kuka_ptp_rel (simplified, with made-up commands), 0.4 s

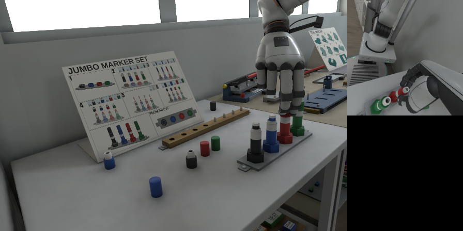R joints 3 17 89 -26 132 168, 489 42 962, 0 1 -100, -76 64 1, 27, tips 22 43 176, 34 91 178, 9 92 178, -14 60 81, -31 58 73. Torso joints 376. Base. Camera 60 553 1167, 87 -37 -32, -42 -90 -10

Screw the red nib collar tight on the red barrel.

PTP_REL {A1 -6.53, A2 2.93, A3 -4.72, A4 -22.80, A5 14.59, A6 -31.65}
GRIP(28.3)
SET_thumb({thumb_x -1.2, thumb_y -1.3, thumb_z 0.0})
SET_ring({ring_x 0.1, ring_y -3.3, ring_z 8.0})
SET_little({little_x 0.7, little_y -2.1, little_z 5.1})
